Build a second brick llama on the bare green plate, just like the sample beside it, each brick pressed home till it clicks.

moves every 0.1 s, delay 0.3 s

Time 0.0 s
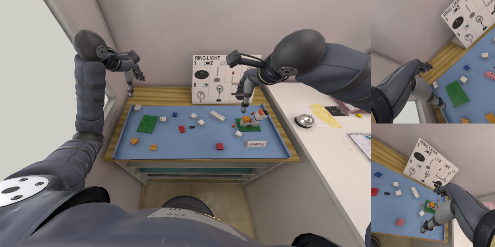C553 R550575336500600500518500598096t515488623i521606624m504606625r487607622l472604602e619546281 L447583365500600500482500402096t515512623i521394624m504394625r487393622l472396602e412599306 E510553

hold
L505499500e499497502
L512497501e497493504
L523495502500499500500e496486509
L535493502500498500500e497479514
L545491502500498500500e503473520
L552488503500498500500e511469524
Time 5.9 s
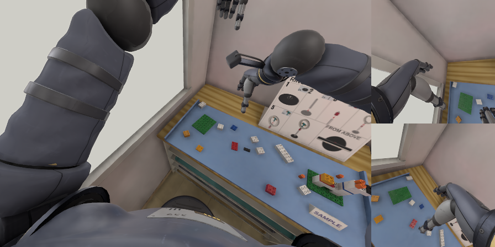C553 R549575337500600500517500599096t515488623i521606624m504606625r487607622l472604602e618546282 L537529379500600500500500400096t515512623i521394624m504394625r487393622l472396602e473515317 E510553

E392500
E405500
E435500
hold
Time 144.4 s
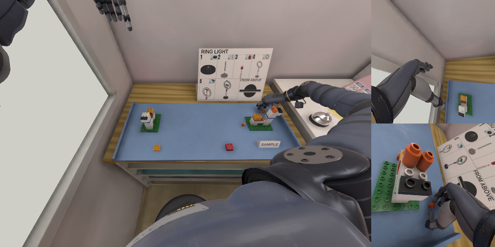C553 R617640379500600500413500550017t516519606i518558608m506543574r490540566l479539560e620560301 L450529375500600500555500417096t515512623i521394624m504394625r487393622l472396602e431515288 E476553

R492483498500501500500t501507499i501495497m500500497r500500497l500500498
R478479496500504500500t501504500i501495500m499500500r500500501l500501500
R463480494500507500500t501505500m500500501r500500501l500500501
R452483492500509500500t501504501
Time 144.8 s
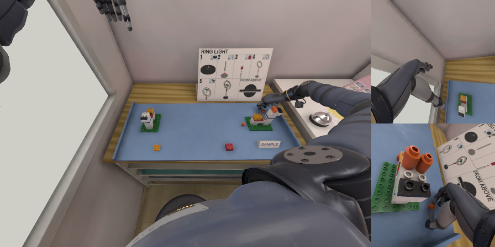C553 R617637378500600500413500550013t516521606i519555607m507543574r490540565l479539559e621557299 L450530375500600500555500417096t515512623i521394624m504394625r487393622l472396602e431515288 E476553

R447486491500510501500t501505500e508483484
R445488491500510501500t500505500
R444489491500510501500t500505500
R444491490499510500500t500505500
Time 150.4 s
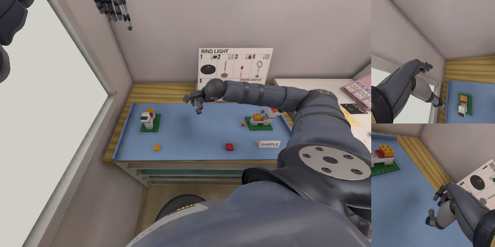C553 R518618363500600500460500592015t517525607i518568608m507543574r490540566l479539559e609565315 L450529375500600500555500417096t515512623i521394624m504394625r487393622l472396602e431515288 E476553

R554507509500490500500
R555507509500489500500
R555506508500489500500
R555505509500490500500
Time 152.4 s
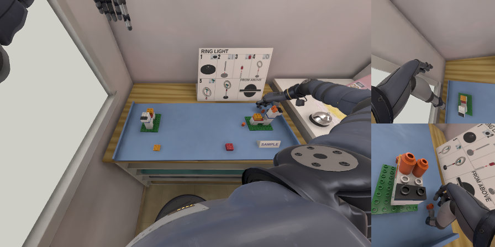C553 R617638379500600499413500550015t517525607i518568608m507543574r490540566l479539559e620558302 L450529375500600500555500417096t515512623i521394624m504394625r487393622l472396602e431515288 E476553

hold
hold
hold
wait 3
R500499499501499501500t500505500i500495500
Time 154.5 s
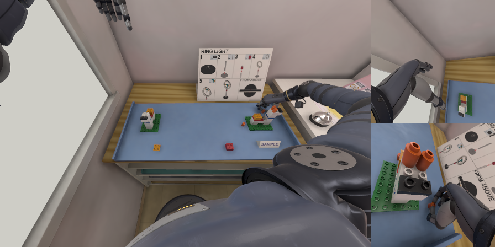C553 R617640379500600500413500549003t518533606i519559608m507543571r490540563l479539557e620559302 L450529375500600500555500417096t515512623i521394624m504394625r487393622l472396602e431515288 E476553

R478479496500504500500
R463480494500507500500i502489494m500500497r500501497l500501498
R452482492500509500500
R447485491500510500500
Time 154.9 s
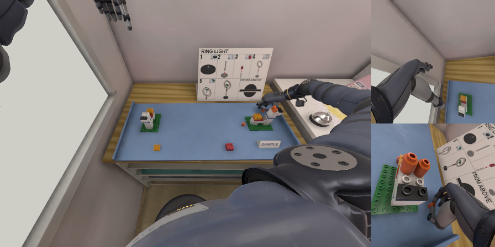C553 R615635378500600500414500550003t518533606i518559608m507544567r491540560l479539554e622554298 L450529375500600500555500417096t515512623i521394624m504394625r487393622l472396602e431515288 E476553

R444488491500510501500t501508496m500501498r499501499l500501499
R444490491500510501500
R444491491500510501500
R444490491500511500500m500501499r500501499l500501499
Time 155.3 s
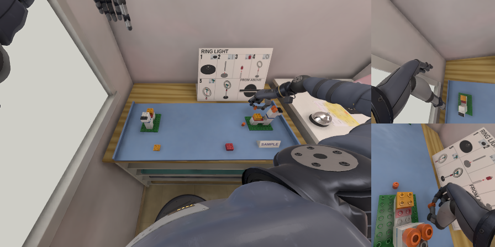C553 R594628375500600500421500561003t518533606i518559608m507544565r491541558l479540552e626547291 L450529375500600500555500417096t515512623i521394624m504394625r487393622l472396602e431515288 E476553

R444490490500511500500
R444491490500510501500
R445491491500510501500
R445491492500511500500
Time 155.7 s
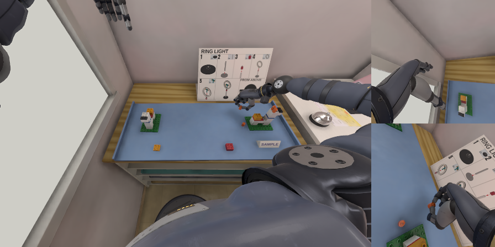C553 R570624372500600500431500572004t518533606i518559608m507545563r490542557l478542551e625547292 L450529375500600500555500417096t515512623i521394624m504394625r487393622l472396602e431515288 E476553

R445490492500511500500
R446490492500511500500
R446490492500511500500e474528534
R445490492500511500500
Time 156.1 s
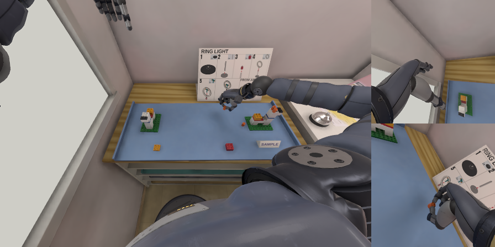C553 R547620368500600500442500582004t518533606i518559608m507545563r490542556l478542551e621555300 L450529375500600500555500417096t515512623i521394624m504394625r487393622l472396602e431515288 E476553

R445490492500511500500
R445491491500510500500
R445490491500510500500
R445490491500510500500
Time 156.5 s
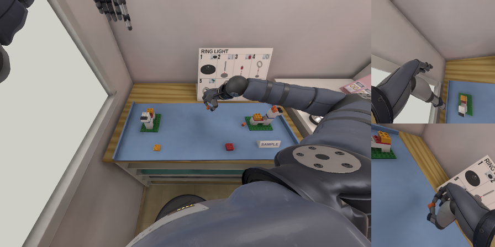C553 R523616364500600500456500590004t518533606i518559608m507545563r490542556l478542551e608568315 L450529375500600500555500417096t515512623i521394624m504394625r487393622l472396602e431515288 E476553

R445491491500510500500e437516531
R445491491500510500500e434510527
R445490491500510500500e432508521
R445490490500510500500t500507497r500501499e431504516
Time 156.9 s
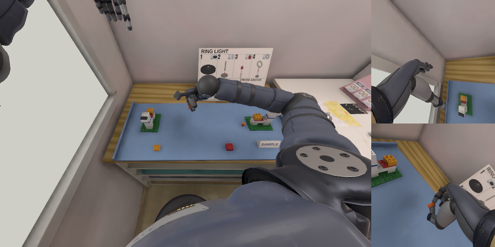C553 R500612361499600500470500595004t518533606i518559608m507545563r490542556l478542551e584578330 L450529375500600500555500417096t515512623i521394624m504394625r487393622l472396602e431515288 E476553

R445491490500510500500e432499511
R445493491500510500500
R449495492500510500500
R454497492500509500500
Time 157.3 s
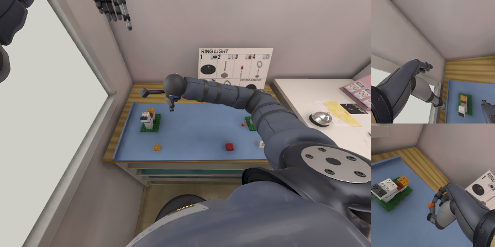C553 R476608357500600500485500599004t518533606i518559608m507545563r490543556l478542551e555579337 L450529375500600500555500417096t515512623i521394624m504394625r487393622l472396602e431515288 E476553

R463501493501507500500e458492496
R472506495501505500500e471488498
R484509498e485491499
R494509499e496495500
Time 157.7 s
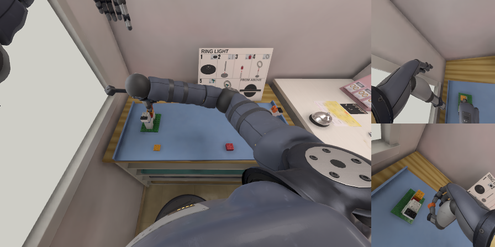C553 R456606353500600500499500600004t518533606i518559608m507545563r490543556l478542551e532578336 L451529375500600500555500417096t515512623i521394624m504394625r487393622l472396602e432515288 E476553

R499506500e501495502
R500504500e502493503
Re500494502
Re501493502
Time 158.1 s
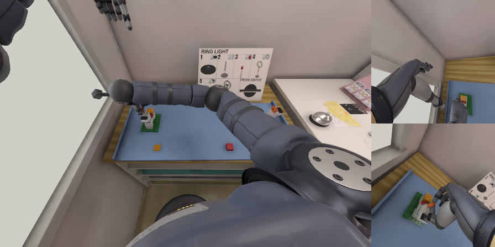C553 R449610352500600501502499600004t518533606i518559608m507545563r490543556l478542551e528575336 L451529375500600500555500417096t515512623i521394624m504394625r487393622l472396602e431515288 E476553

hold
Re500493502
R501500500499501500500
hold
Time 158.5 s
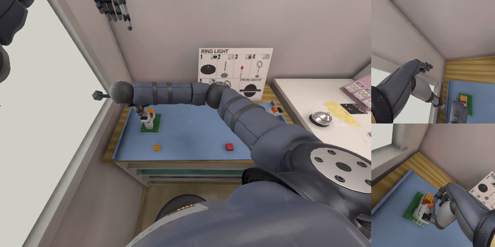C553 R449610353500600501502499600004t518533606i518559608m507545563r490543556l478542551e529572337 L451529375500600500555500417096t515512623i521394624m504394625r487393622l472396602e431515288 E476553

R500500500500500500500
hold
hold
R500500499
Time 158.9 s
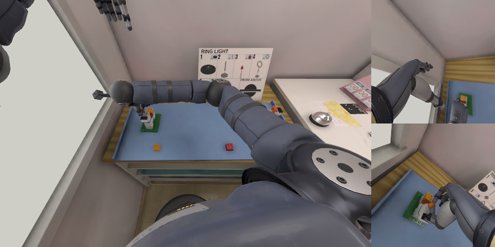C553 R449610353500600500503500600004t518533606i518559608m507545563r490543556l478542551e529571337 L450529375500600500555500417096t515512623i521394624m504394625r487393622l472396602e431515288 E476553

R500501499
R500503499
R500504500
R500504500
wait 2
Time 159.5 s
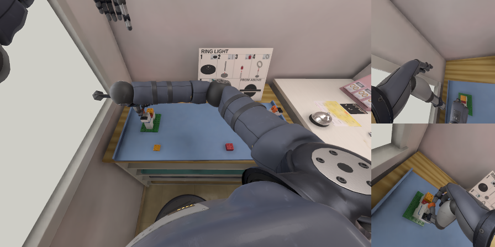C553 R449611352500600500503500600004t518533606i518559608m507545563r490543556l478542551e529571337 L450529375500600500555500417096t515512623i521394624m504394625r487393622l472396602e431515288 E476553

R500501500t500508496i503487492
R500501501t500509496
R500502501
hold
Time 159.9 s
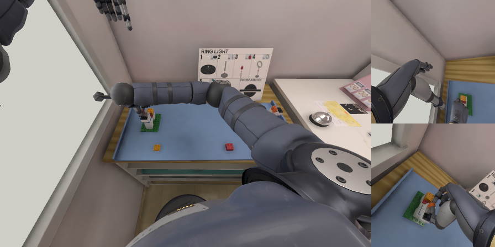C553 R449611352500600500503500600004t518533606i518559608m507545563r490543556l478542551e529572337 L451529375500600500555500417096t515512623i521394624m504394625r487393622l472396602e431515288 E476553

R500504500t500510495
R500506500
R500508500
R501509500
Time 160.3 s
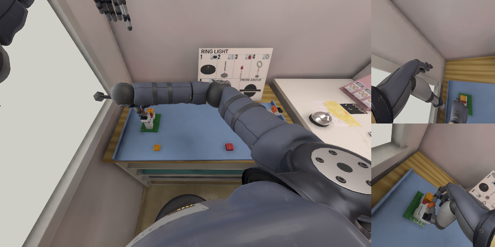C553 R449612353500600500503500600004t517533606i519558608m507545563r490543556l478542551e529572337 L450529375500600500555500417096t515512623i521394624m504394625r487393622l472396602e431515288 E476553

hold
hold
Rt502509497
hold
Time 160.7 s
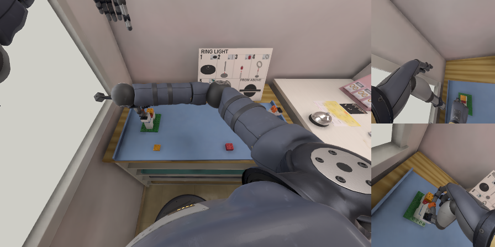C553 R449613353500600501503499600004t516533606i520559608m507545563r490543556l478542551e529573338 L450529375500600500555500417096t515512623i521394624m504394625r487393622l472396602e431515289 E476553

hold
R499503500t501507497i501489494
R499501500500500500500t500502499i500496498
Rt500499500i500501500
Rt500497501i500502500
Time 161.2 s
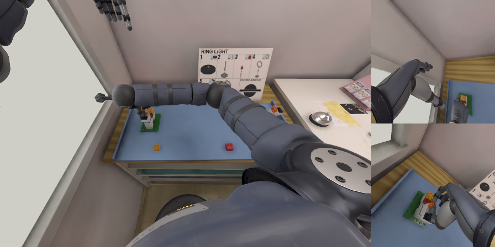C553 R449613353500600501503499600004t517533606i520559608m507545563r490543556l478542551e529572337 L450529375500600500555500417096t515512623i521394624m504394625r487393622l472396602e431515288 E476553

Rt500496501i500503500
R500499500t500495500i500504500
R500491500t500494500i499508500m500499505r500498504l500498504
R503483500t500496500i498506500m500498507l500499503
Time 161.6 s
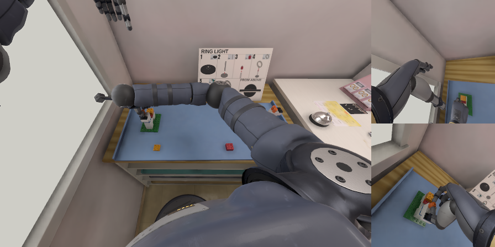C553 R449613353500600501503499600006t516532606i519561608m507545563r490543556l478542551e529573337 L450529375500600500555500417096t515512623i521394624m504394625r487393622l472396602e431515288 E476553

R518483500500497500500m500498507r500498507l501498506e519490507
R535489500500494500500t501500500m500500506l500500503e538494509
R548497501500491500500m500500505r500500504l500500503e554498508
R553504501499490500500r500500502l500500502
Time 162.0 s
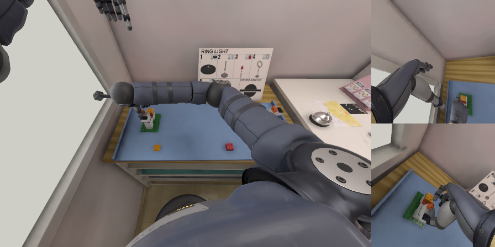C553 R450609353500600501502499600015t516526606i518568608m507544568r490541559l478541554e532570338 L451529375500600500555500417096t515512623i521394624m504394625r487393622l472396602e432515288 E476553

R554508501499491500500r500500502
R552509500500491500500r500500502
R552510500500491499500l500500501
R552510500500491499500e564493484
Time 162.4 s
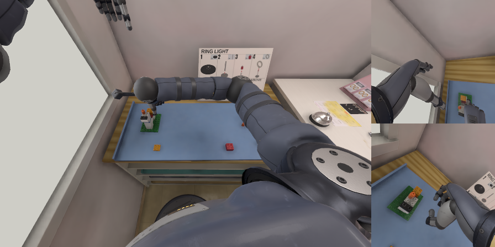C553 R470608353500600501489499599015t517526606i517568608m507543574r490540564l478540558e556570340 L451529375500600500555500417096t515512623i521394624m504394625r487393622l472396602e431515288 E476553

R553510500500490500500
R553510501500490500500l501499501
R553510501499491500500
R552510501499491500500
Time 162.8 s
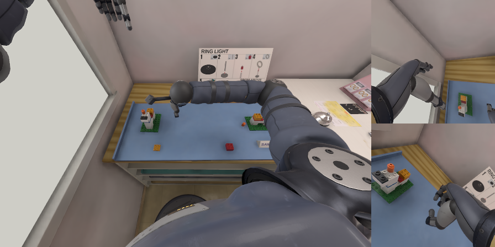C553 R493613353500600501476499597015t517526606i517568608m507543574r490540566l478540559e584569333 L450529375500600500555500417096t515512623i521394624m504394625r487393622l472396602e431515288 E476553

R552510500500491500500
R553510500500491500500
R553510500500491500500
R553510501500491500500
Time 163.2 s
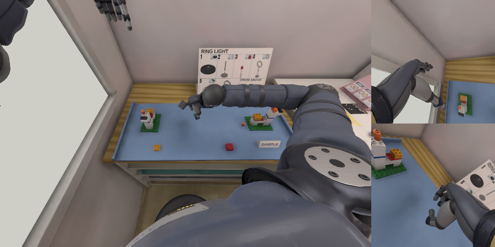C553 R515617353500600500462500593015t517526606i517568608m507543574r490540566l479539560e608563316 L450529375500600500555500417096t515512623i521394624m504394625r487393622l472396602e431515288 E476553

R552510501500491500500
R552510501500491500500
R552511500499490500500
R552511501499490500500
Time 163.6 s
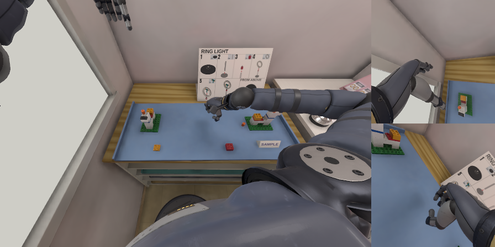C553 R538621354500600501450499587015t517526606i517568608m507543574r490540566l479539560e623552297 L450529375500600500555500417096t515512623i521394624m504394625r487393622l472396602e431515288 E476553

R552512501500490500500e507484475
R550513501501491499500e505489480
R545514501501492499500e503494486
R538517501500493500500
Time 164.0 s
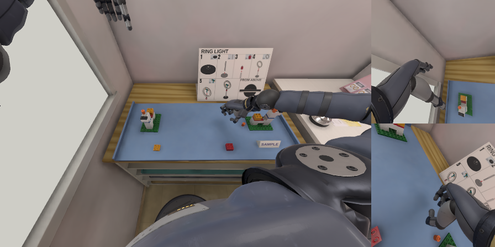C553 R560626354500600499438500579015t517526606i517568608m507543574r490540566l479539560e628543283 L450529375500600500555500417096t515512623i521394624m504394625r487393622l472396602e431515288 E476553

R525520500500495500500
R513521500500497500500
R504519500
R501513500
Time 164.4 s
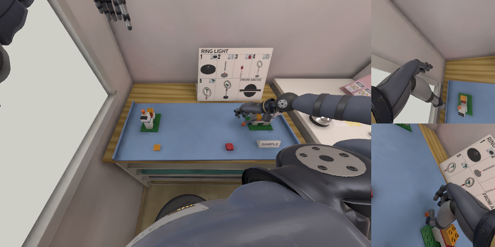C553 R579632354500600500431500572015t517526606i517568608m507543574r490540566l479539560e629542280 L450529375500600500555500417096t515512623i521394624m504394625r487393622l472396602e432515288 E476553

R500507499
R499503499
hold
hold
